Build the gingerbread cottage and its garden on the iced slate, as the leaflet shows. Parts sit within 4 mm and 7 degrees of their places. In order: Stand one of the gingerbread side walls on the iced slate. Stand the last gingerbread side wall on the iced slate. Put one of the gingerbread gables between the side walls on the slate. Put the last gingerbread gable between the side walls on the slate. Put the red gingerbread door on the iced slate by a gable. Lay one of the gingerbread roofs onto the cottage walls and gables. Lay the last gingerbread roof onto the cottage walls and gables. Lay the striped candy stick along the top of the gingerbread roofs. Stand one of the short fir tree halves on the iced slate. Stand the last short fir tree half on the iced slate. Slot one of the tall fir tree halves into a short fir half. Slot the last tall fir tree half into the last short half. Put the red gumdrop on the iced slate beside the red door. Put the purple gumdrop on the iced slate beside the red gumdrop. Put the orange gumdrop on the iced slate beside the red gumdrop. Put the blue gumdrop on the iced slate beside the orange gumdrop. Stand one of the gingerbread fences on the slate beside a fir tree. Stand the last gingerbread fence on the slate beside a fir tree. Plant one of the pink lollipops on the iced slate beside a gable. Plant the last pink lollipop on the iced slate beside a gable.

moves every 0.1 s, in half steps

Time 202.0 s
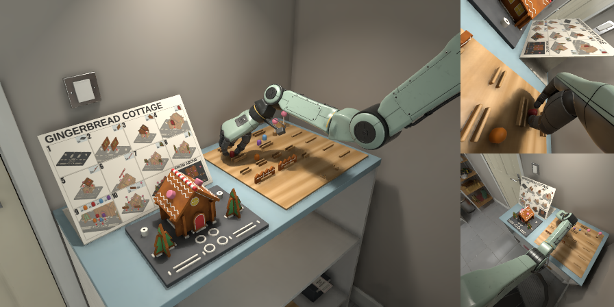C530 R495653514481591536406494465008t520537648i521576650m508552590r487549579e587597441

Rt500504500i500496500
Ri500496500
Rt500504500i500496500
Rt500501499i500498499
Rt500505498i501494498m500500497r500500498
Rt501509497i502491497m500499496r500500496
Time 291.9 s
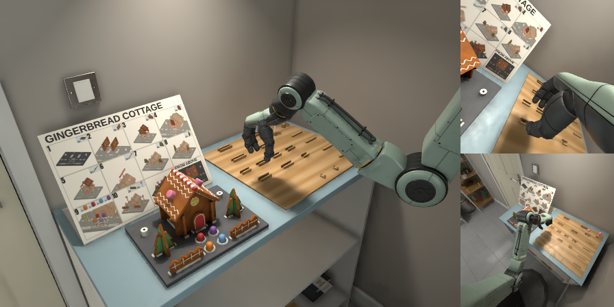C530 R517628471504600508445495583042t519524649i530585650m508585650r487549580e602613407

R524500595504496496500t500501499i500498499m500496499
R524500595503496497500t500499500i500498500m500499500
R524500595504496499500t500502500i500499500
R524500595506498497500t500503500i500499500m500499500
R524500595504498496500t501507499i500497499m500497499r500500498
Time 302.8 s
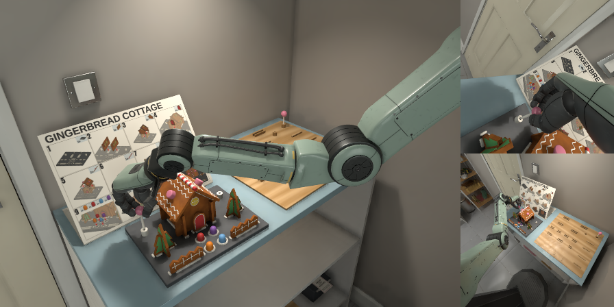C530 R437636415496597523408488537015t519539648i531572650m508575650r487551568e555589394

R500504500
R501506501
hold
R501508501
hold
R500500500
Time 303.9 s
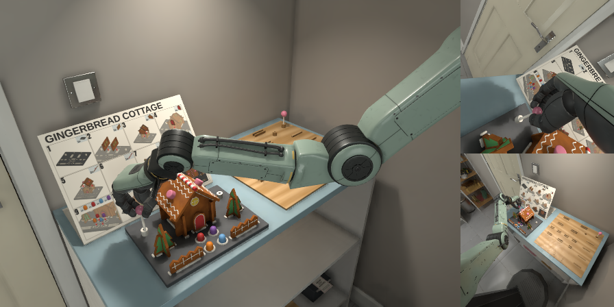C530 R437637415496597523408488537013t520540648i531570649m508574649r487551568e555589394

R501490501
R503478500
R501474499
R501476499
R500476500499500501500
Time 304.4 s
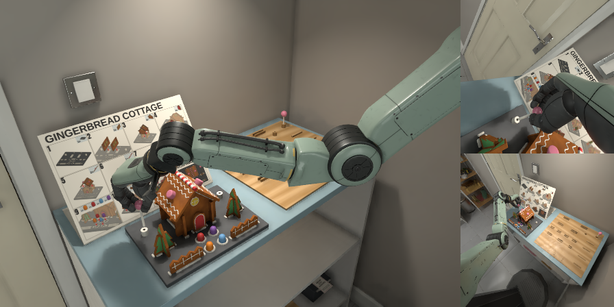C530 R437632415496597523408488537012t520541648i531570649m508574649r487551568e555589394

R500478500
R501488501
Rt499510498i499498499
hold
hold
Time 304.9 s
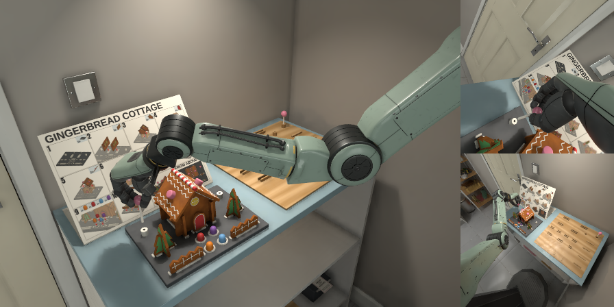C530 R437629415496597523408487537011t519541648i530569649m508574649r487551568e555589394

hold
R500486500504500502500
R501476499507500502500
R502480496514500503500
R500492494518500505500
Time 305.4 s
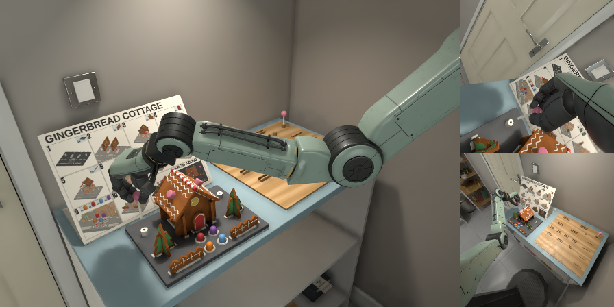C530 R437625415494596528408484536011t519542648i530569649m508574649r487551568e555589393

R500502494521500505500
R499510496520500506500
R500520497513500505500
R501526499507498502500
R501518501
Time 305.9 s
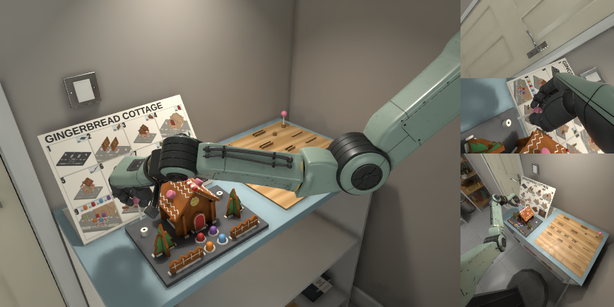C530 R437629414491591541409476533010t519542648i530569649m508573649r487551568e557591390

hold
hold
hold
R500506500
R500512500503500500500
R500514500504500499500
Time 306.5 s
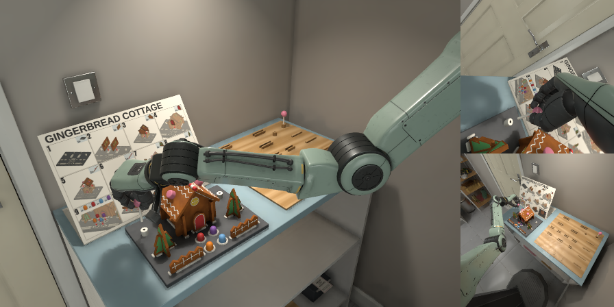C530 R437631415491590542409475532010t519542648i530569649m508573649r487551568e558591390

R500514497504500499500
R500514497t498509497i500499500m500492497
R501514499503500500500
R500512500
R500514500
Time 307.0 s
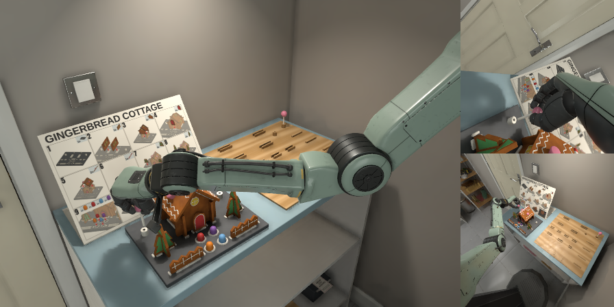C530 R437635414491589545409475532010t518542648i530569649m508574649r487551568e557591389

R500510500
R500508500
hold
R500502500
hold
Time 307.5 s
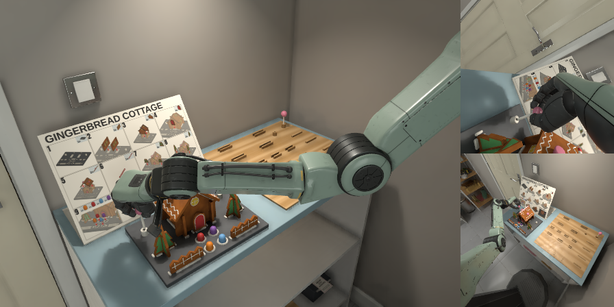C530 R437637414491589545409475532012t518541648i530569649m508574649r487551568e557591389

hold
R501500501
hold
hold
Rt500511497i500500499
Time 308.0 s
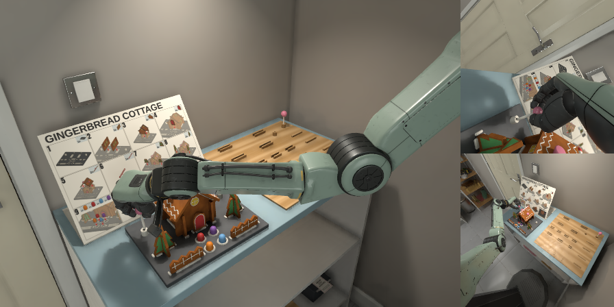C530 R437637414491589545409475532013t518540648i530569649m508575650r487551568e557591389

hold
R500502500
R500504500
R500504500
R500504500
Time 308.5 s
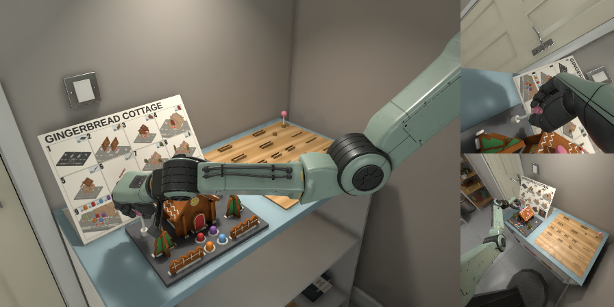C530 R437638414491589545409475532013t519540649i530570648m508575649r487551568e557591389

R500504500
hold
hold
R500492500
R500482500
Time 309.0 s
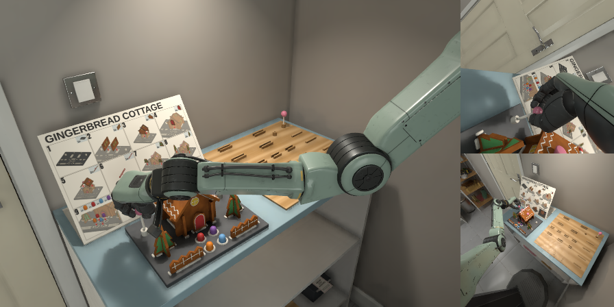C530 R437637414491589545408475532013t519540649i530570648m508575649r487551568e557591389

R500474500
R503472500
R503472500
R501476501
R499486501t500512496
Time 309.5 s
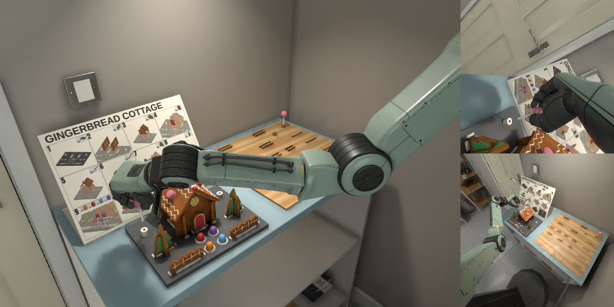C530 R437630414491589545409475532013t519540649i530570648m508575649r487551568e557591389

hold
hold
R500504500501500501500
R503512500503500503500
R503516500503500503500
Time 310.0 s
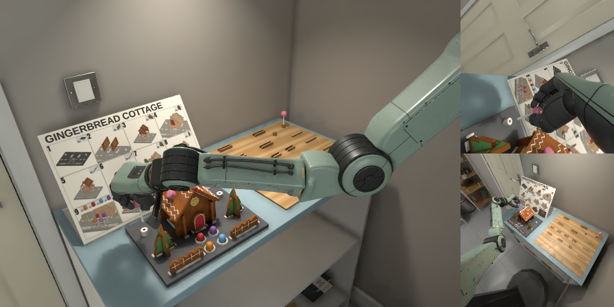C530 R437632415490588546409473531013t519540648i530570648m508575650r487551568e558591389

R500514500503500503500i500500501m499490496
R499514499503500503500
R500514500
R500514500500500503500
R500512500
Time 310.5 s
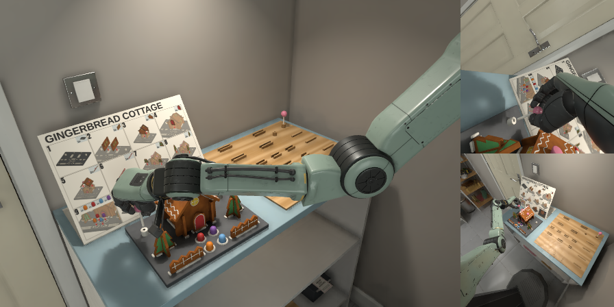C530 R437636415488587547409471531013t519540648i531571649m507575650r487551568e559592389

R500510500
R500508500
hold
R500502500
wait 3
R501502501
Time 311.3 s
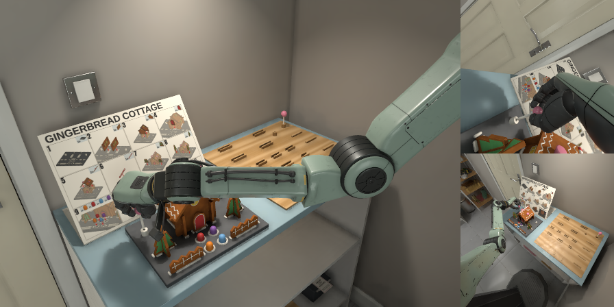C530 R437637415488587547410471531013t519540648i531571649m507575650r487551568e559592389

R501504501
R500506500
R500506500
R501504499
R501506499
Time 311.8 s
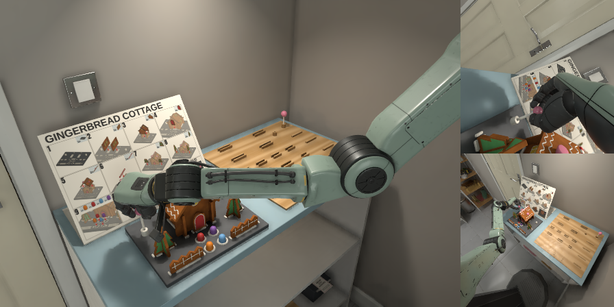C530 R437638415488587547410471531013t519541648i531571649m507575649r487551568e559592389

R500506500
R500500500t499510497i499497499
hold
hold
hold
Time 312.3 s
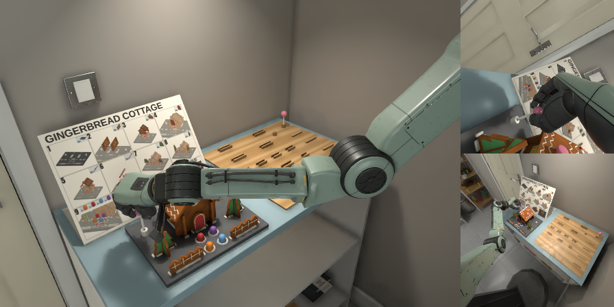C530 R437638415488587547410471531013t519540648i530570649m507575649r487551568e559592389

hold
hold
R500490500
R500480500
R500474500501500499500
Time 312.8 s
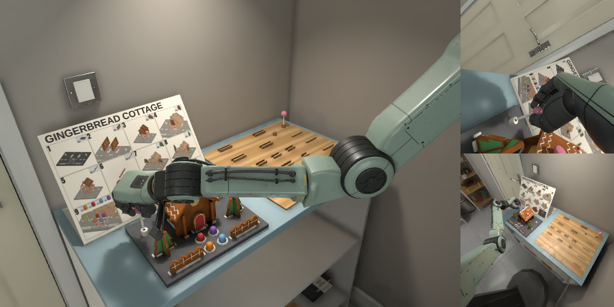C530 R437636414488587547410471531013t519540648i530570649m507575649r487551568e559592389

R500474500
R500476500
R500478500
R500486500
hold
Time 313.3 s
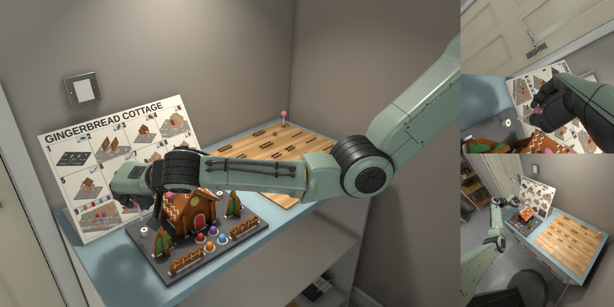C530 R437630414489587548409471531013t519540648i530570649m507575649r487551568e558592389

hold
R500492500
R500484500
R500482500
R500488500
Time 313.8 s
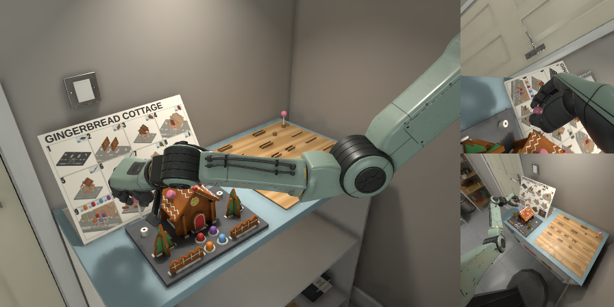C530 R437628414489587548409471531013t519540648i530570649m507575649r487551568e558592389

R500494500
hold
hold
R501492501
R501484501
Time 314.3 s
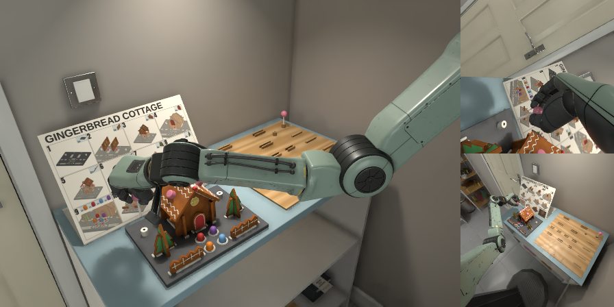C530 R437626415489587548409471531013t519540648i530570649m507575649r487551568e558592389

R500482500
R500488500
R500494500
hold
hold
R500508500501500499500
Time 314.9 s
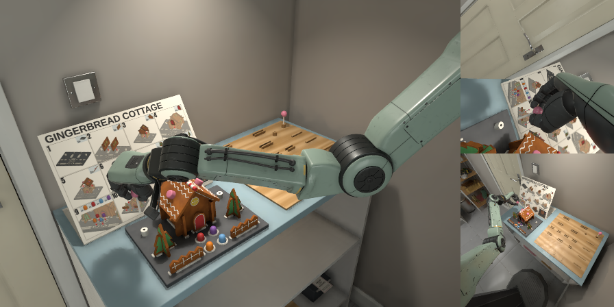C530 R437624415489587548409471531013t519540648i530570649m507575649r487551568e558591389

R500516500503500494500
R500518500503500494500
R500516500502500496500
R501516499502500496500
R501514499503500497500
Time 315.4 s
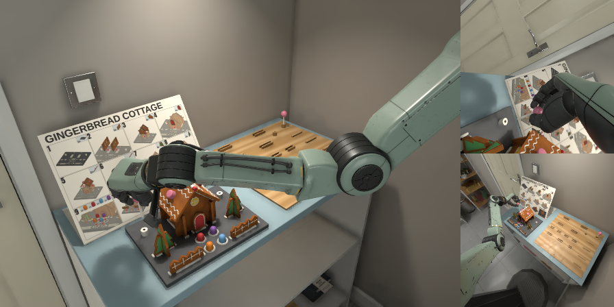C530 R437628415493586550408475530013t519540648i530570649m507575649r487551568e556590388

R500516500504500496500
R499516499503500494500
R499514499502500496500
R500516500502500496500
R501516501
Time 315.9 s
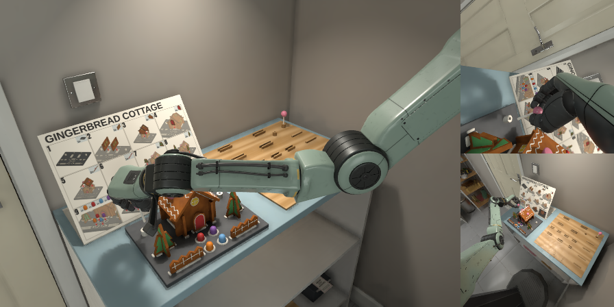C530 R437633414496585552407478530013t519540648i530570649m507575649r487551568e555588387

R501516501
R501516501t498510497i500498499m500490495
R500516500
R500512500
R500508500
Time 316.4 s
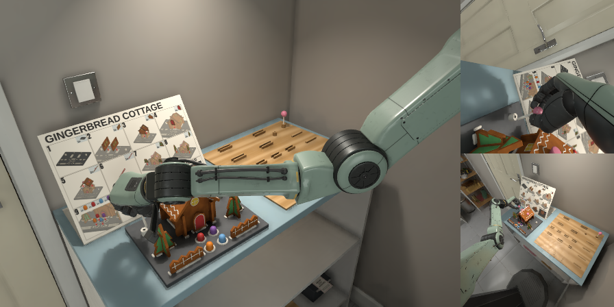C530 R437637415497585552407478530013t519540648i530569649m507574649r487551568e554588387

hold
R500502500
hold
hold
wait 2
R503502500
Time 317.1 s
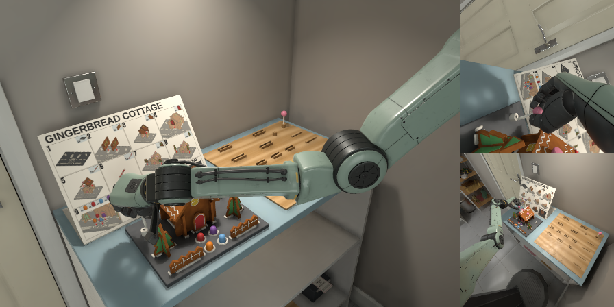C530 R437638415496585552407478530013t519540648i530569649m507574649r487551568e554588387

R503504500
R500504500
R500504500
R500506500
hold
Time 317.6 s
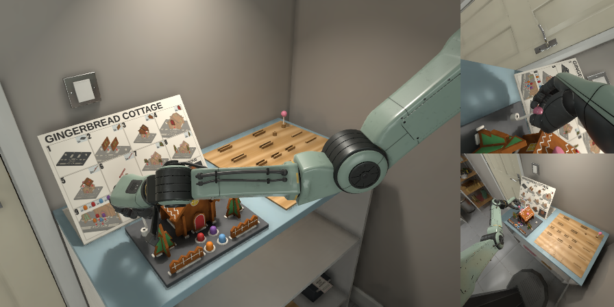C530 R437638414496585552407478530013t518540648i530569648m507574649r487551568e554588387

hold
R501494501
R501484501
R499474501
R500472500
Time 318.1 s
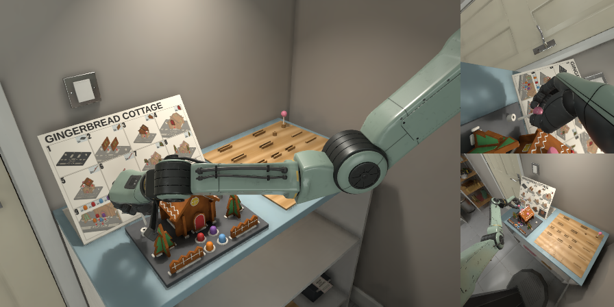C530 R437634415496585552407478530013t518540648i530569648m507574649r487551568e555588388

R500472500
R500476500
R501486501
hold
hold
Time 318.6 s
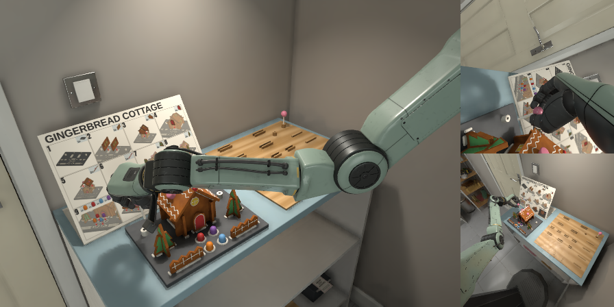C530 R437630415496585552407478530013t518540648i530569648m507574649r487551568e555589388

R500500500t500511497m500490497
hold
hold
R500492500
R500484500
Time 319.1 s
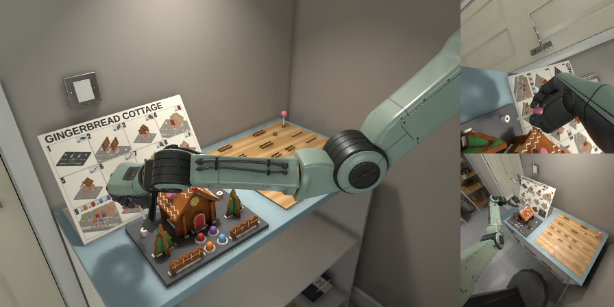C530 R437629415496585552407478530013t518540648i530569649m508574649r487551568e555588388

R500484500
R500488500
R500492500
hold
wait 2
R500492500
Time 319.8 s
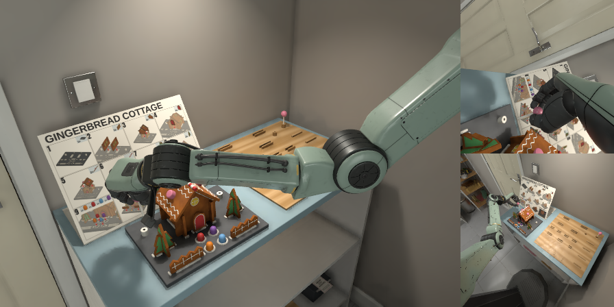C530 R437627415497585552407478530013t518540648i530569649m508574649r487551568e554588388

R500484500
R500484500
R501488501
R501492501
hold
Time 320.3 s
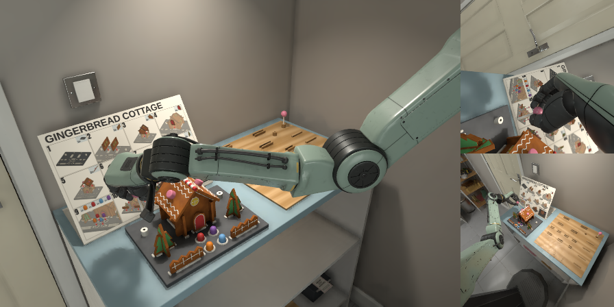C530 R437624415496585552407478530013t518540648i530569649m508574649r487551568e554588388

hold
R500508500499500501500
R500514500498500504500
R501516501498500504500
R501516501497500506500
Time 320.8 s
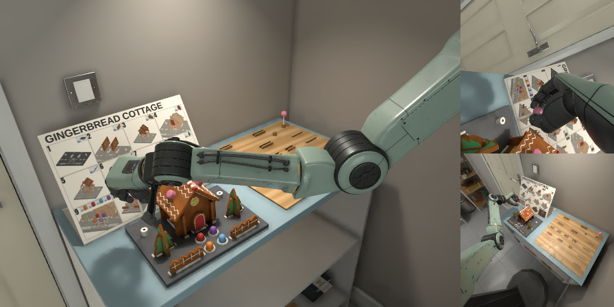C530 R437626415495586551408476530013t518540648i530569649m508574649r487551568e555589388

R501516499497500506500
R501516499497500506500
R500514500497500506500
R501516501497500506500
R500516500498498507500t501512497m500490496
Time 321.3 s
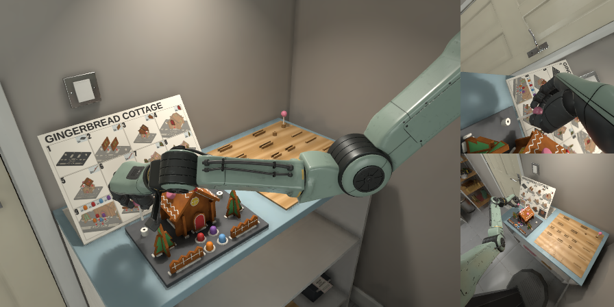C530 R437631415490587549409473531013t518540648i530569649m508574649r487551568e558591388

R501516499
R501514499500500503500
R500514500499500501500
R500516500
R501516501
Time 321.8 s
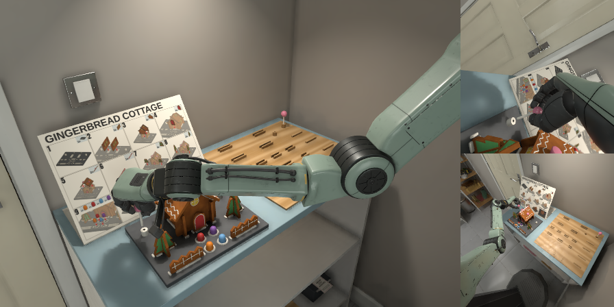C530 R437635415488587548409471530013t519540648i530569649m508574649r487551568e559592389

R500512500
R500508500
R500504500
hold
hold
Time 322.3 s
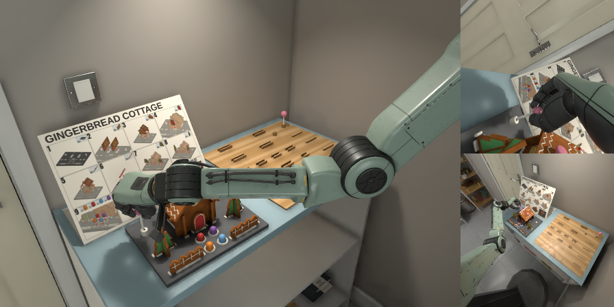C530 R437637415488587548409471530013t519540648i530569649m508574649r487551568e559592389

hold
R500502500
R500504500
R500504500
R501504499
R503506500
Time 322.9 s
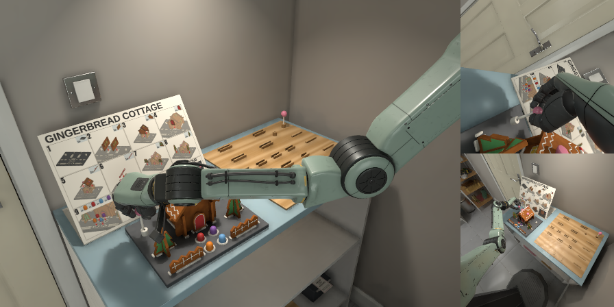C530 R437638414488587548409470530013t519540648i530569649m508574649r487551568e559592389

R501508501
R500500500
R500500500
hold
hold
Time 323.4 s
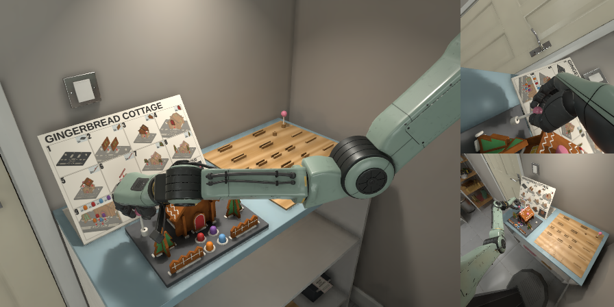C530 R437638414488587548409470530013t519540648i530569649m508574649r487551568e559592389

hold
Rt499511497i500499500
hold
R500494500
R501484501
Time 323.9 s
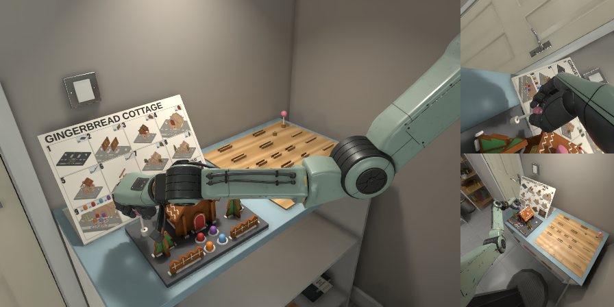C530 R437637414488587548409471530013t519540649i531570649m508574649r487551568e559592389

R501478501
R501476501
R500476500
R500476500
R500482500
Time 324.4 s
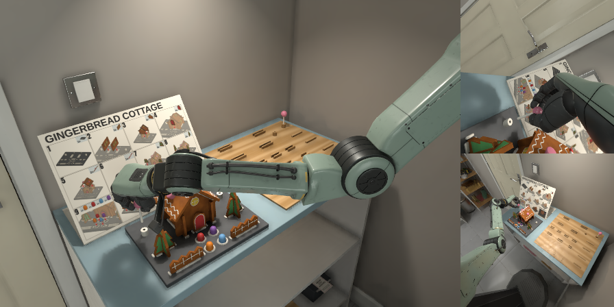C530 R437631415488587548409470530013t519540649i531570649m508574649r487551568e559593389

hold
hold
hold
R500492500
R500484500
R500484500
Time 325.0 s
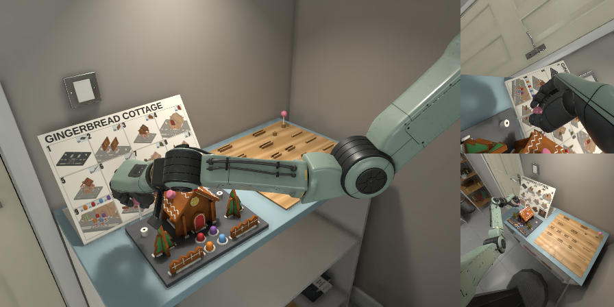C530 R437629415488587548409470530013t519540649i531570649m508574649r487551568e559592389

R500488500
hold
hold
hold
R500490500
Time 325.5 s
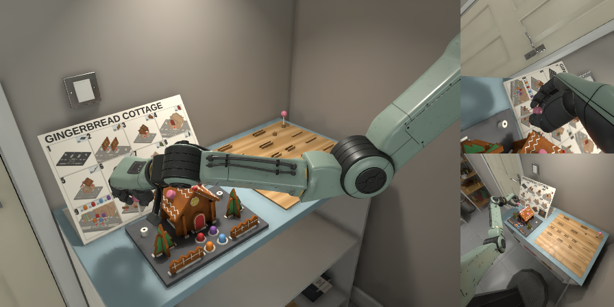C530 R437627415488587548409471530013t519540649i531570649m508574649r487551568e559592389

R501484501
R501484501
R501488501
hold
hold
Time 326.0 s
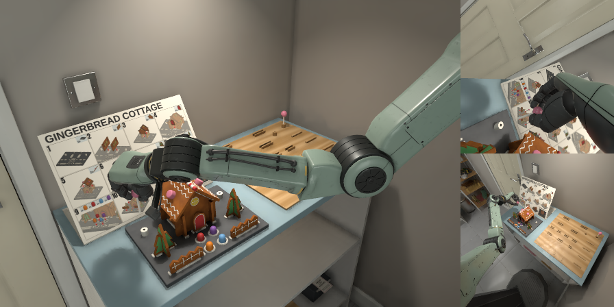C530 R437624415488587548409470530013t519540649i531570649m508574649r487551568e558592389

hold
R497506503492500497500
R494514508482500492500
R494516514479500490500
R494518514479500490500
